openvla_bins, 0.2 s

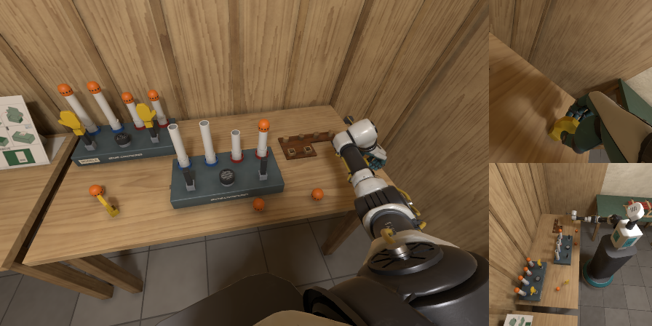R 484 2 847, 0 66 75, 98 -15 14, 25, tips 15 27 124, 21 67 125, 4 67 125, -13 68 122, -28 70 110. Base. Head -25 48. Camera 721, 0 -66 -75

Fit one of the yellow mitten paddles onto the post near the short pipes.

128 138 140 128 128 128 69 128 128 128 128 128 128 128 128 128 128 128 128 128 128 128 128 128 128 128 128
